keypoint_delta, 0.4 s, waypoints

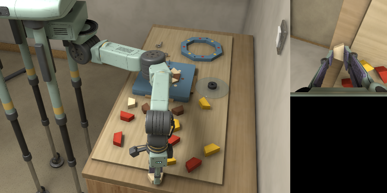R 35 879 629, 0 100 0, -8 0 100, 29. Base. Camera 1771, 0 65 76, 100 0 0

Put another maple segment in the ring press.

R501475514501500511499500491 B500500500
